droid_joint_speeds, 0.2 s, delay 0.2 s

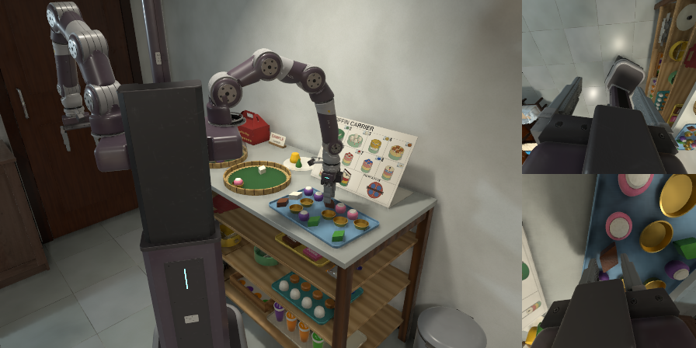R joints 88 63 35 69 1 14 38, 73 -578 43, 0 1 -100, -80 60 0, 42. L joints 35 17 30 113 0 19 -19, 313 364 270, 0 0 -100, 27 -96 0, 94. Torso joints 881. Base. Camera -1199 -86 790, 89 -15 -43, -18 -98 -3

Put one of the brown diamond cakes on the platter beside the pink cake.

[-0.01, 0.09, -0.04, -0.07, -0.01, 0.04, 0.01, 0.69, 0.00, 0.00, 0.00, 0.00, 0.00, 0.00, 0.01, 0.00, 0.000, 0.000, 0.000, 0.00]
